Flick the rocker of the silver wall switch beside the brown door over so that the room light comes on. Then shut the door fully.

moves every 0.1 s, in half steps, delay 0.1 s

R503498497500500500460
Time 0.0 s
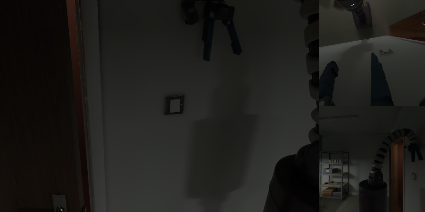C523 R548551490501600499405500470116e582470445

R498506495504500502460
R491524490509500504460
R486544481514500504460
R481558479519500506460
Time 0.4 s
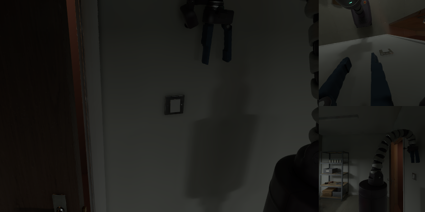C523 R546555489499600504405500470065e583470443

R475570478522500509460
R472578475526500511460
R469584476528500512477
R469588476528500510500
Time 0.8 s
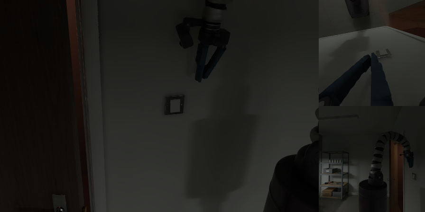C523 R540572484495598520405501470000e583472431

R468590478528500512500
R466592483528500512500
R467590490528500512500
R464590502526498511500
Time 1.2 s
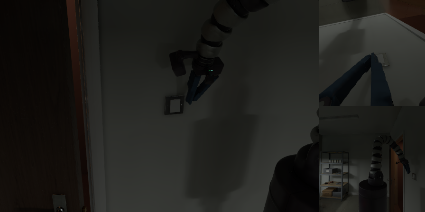C523 R532592481489591540404501471000e573480417

R465582516522498509500
R468560530516498509500
R473532538510498507500
R485514535505500504500
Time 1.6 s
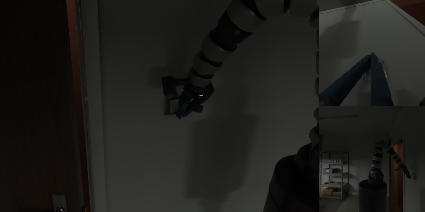C523 R525608486484584552405501470000e557496411

R492500529
R497494518
R499496513
R501498509
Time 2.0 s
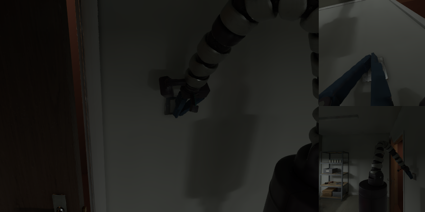C523 R523609492483583553404500470000e554498416

R501496509
R501496509
R500496511
hold
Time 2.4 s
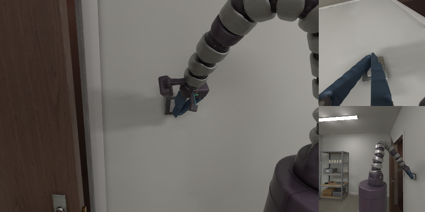C523 R522610493483583553405500470000e553499418

hold
R499496487500500500500
R495494461497500501500
R482494431496500500500
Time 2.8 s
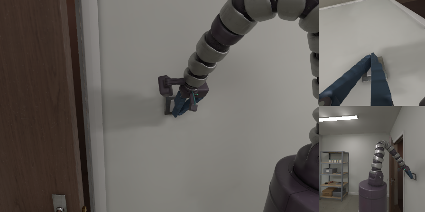C523 R521609490483584552405499470000e554498415

R462488416493498501500
R441484414493498501500
R434484422494500499500
R433488417494500499500
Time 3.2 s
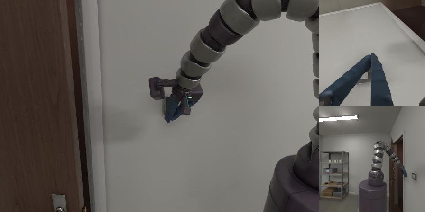C523 R512607474483586549405498470000e551497405

R436488412493498501500
R439488409
R444492407495498502500
R440492407
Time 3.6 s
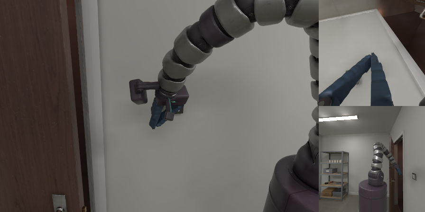C523 R498605456483587547405497469000e546498392

R443492408
R442490408497500503500
R442490408498500506500
R443492410
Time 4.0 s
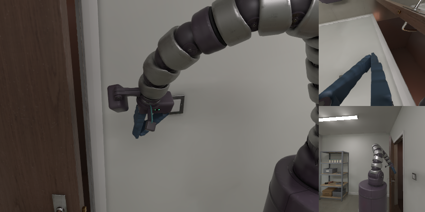C523 R484604436482587546405496470000e542501378

R442492408500500504500
R440494411500500504500
R440494411501498507500
R436494412501498507500
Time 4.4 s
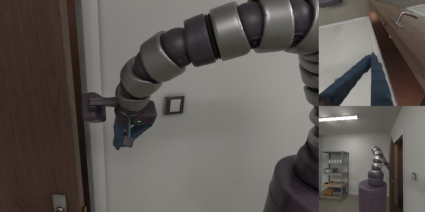C523 R471603417480585548405494470000e538507367

R433494413501500507500
R430496420503500508500e455532494
R424494428502500510500e444524498
R418496443502500510500e436530503
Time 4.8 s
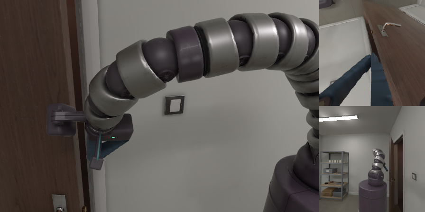C523 R456602399476582552405491470000e531514362

R409496459503498512500e430544505
R406496481503498512500e432552512
R410494503504498511500e433550510
R422496514502498510500e442546512
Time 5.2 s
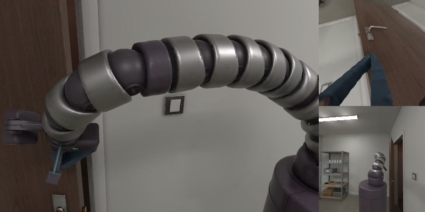C523 R436602392471579554406486470000e516523363

R444496515e460542513
R471494512
R491496505502498505500
hold
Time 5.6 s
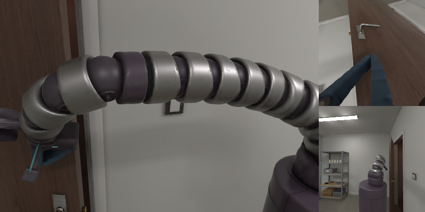C523 R426602395468578554406484469000e507531366

hold
hold
hold
R504496500
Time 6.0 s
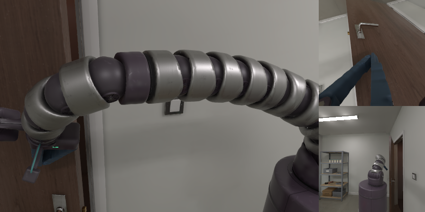C523 R426602395467577555407482469000e508530366

R506494501
hold
hold
hold
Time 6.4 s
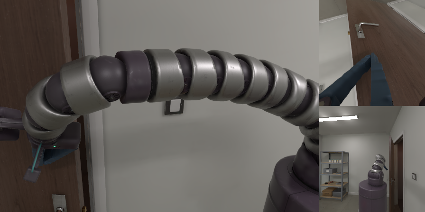C523 R426602395467577555407482469000e508530366

R505496513
R506496527498500499500
R505496535
R503494534497500501500
R503494534
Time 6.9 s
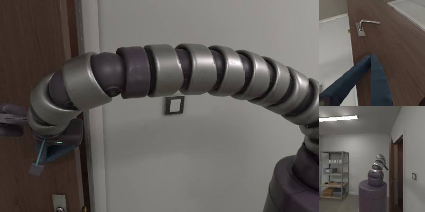C523 R426602400468577554407482469000e509528369

R506494537497500501500
R504496541
R503496554497502501500
R502498566497500501500
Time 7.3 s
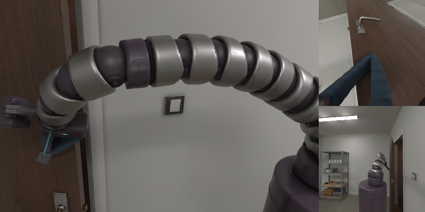C523 R427601407467578552407481469000e510524374

R500496576497500503500
R498494582495502502500
R497494584496502500500
R496496581497500501500
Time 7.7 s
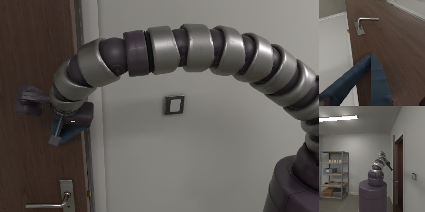C523 R426601425466580549407479470000e509520388

R495496578498500504500
R493494571497500503500
R492494564
R491494557499500502500
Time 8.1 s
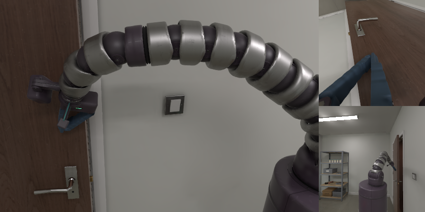C523 R424601441465581547407477471000e509520398

R491494553498500504500
R491494546
R492494540499500502500
R494496534497500501500
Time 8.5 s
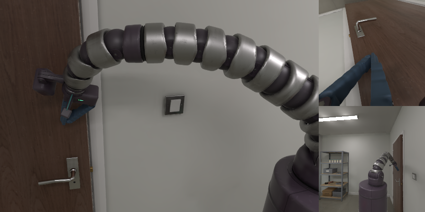C523 R422601453464582546407476471000e507522407

R498498530
R498494525499500502500
R497492518
R496494514
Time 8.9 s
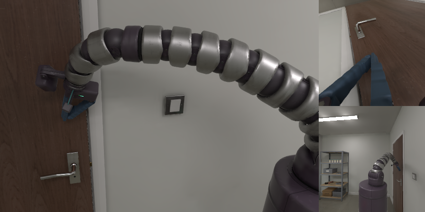C523 R420601460464582544407475472000e506525413

R497496512
R496496515
R494496519
R494496524
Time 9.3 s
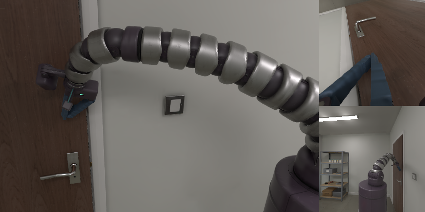C523 R420601461465583544407475472000e505526415

R494496524
R494496524
R493496525
R494496524e492510508
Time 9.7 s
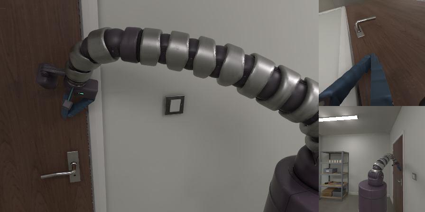C523 R419601463464583544407475472000e504528416

R498496514
hold
R498496510
R504496495
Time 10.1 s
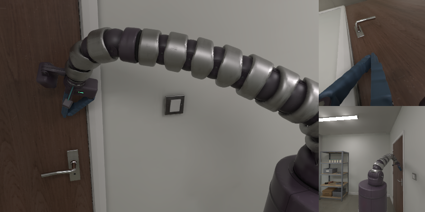C523 R419601465464583544407475471000e503528417

R509496478
R510496476
hold
hold
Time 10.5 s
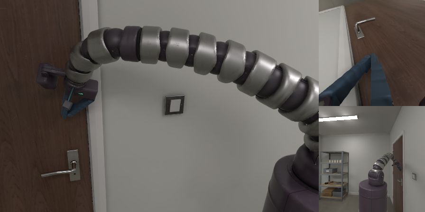C523 R419601463464582544408474472000e505525415

R503496497
hold
hold
R504494495
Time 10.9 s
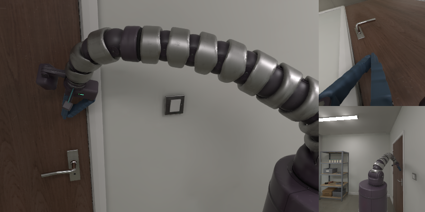C523 R419601462464582544408475471000e505525414

R502494494
R502494494
hold
hold
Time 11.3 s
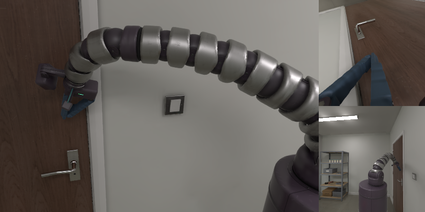C523 R419601461464582544408475472000e505525414

R514490473500500500540
R523486447500500500540
R531476426500500500540
R539476425500500500540
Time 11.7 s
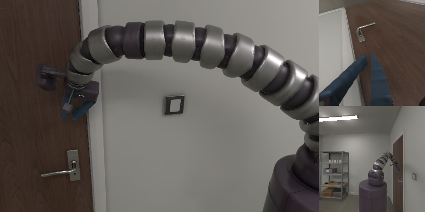C523 R423599452464582544408475471036e509519406

R540468428500500500540
R542470433498500499540
R534474447499500497540
R526478459499500497526
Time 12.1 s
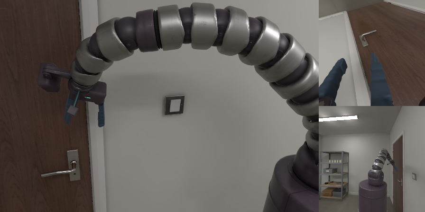C523 R431594439463581545408474471101e515511397

R516486478
hold
hold
hold
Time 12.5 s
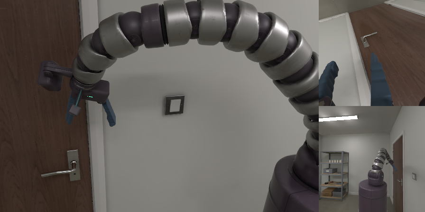C523 R433592435463582544408475471116e517508393

hold
hold
hold
hold
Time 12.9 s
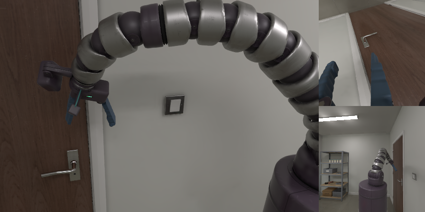C523 R433592435464582544408475471116e517508393

hold
hold
hold
hold
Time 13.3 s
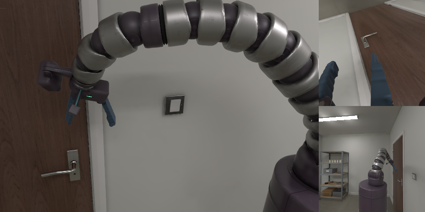C523 R433592435464582544408475471116e517508393

done
